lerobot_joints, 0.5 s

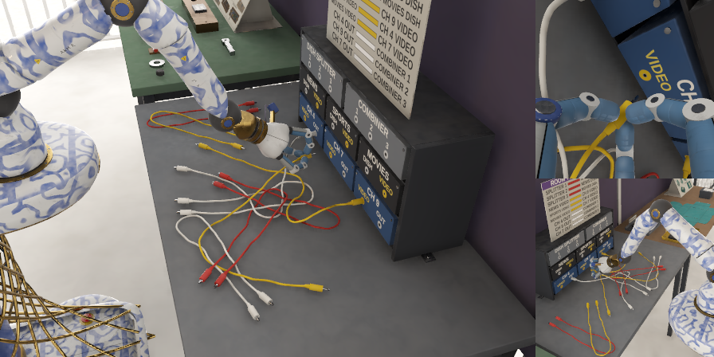R joints 11 53 5 101 -8 -27 59, 723 -62 878, 80 -1 -60, 29 -87 40, 10, tips 0 -14 132, 9 5 131, -12 7 132. Torso joints 572. Base. Camera 318 -1066 1628, 23 76 -60, 96 -29 -1
{"j1.pos": 11.2, "j2.pos": 53.4, "j3.pos": 5.0, "j4.pos": 100.9, "j5.pos": -7.8, "j6.pos": -27.0, "j7.pos": 58.9, "grip.pos": 7, "thumb_x.pos": 0.0, "thumb_y.pos": -14.1, "thumb_z.pos": 132.0, "index_x.pos": 9.3, "index_y.pos": 4.6, "index_z.pos": 131.1, "middle_x.pos": -12.1, "middle_y.pos": 7.1, "middle_z.pos": 132.2, "t1.pos": 571.8, "forward.pos": 0.0, "left.pos": 0.0, "turn_left.pos": 0.0}

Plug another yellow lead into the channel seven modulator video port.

{"j1.pos": 10.5, "j2.pos": 57.2, "j3.pos": 4.9, "j4.pos": 94.1, "j5.pos": -7.2, "j6.pos": -24.5, "j7.pos": 58.6, "grip.pos": 0, "thumb_x.pos": 0.0, "thumb_y.pos": -9.1, "thumb_z.pos": 127.9, "index_x.pos": 10.2, "index_y.pos": 5.7, "index_z.pos": 132.1, "middle_x.pos": -7.1, "middle_y.pos": 0.1, "middle_z.pos": 126.2, "t1.pos": 571.8, "forward.pos": 0.2, "left.pos": 0.0, "turn_left.pos": 0.0}
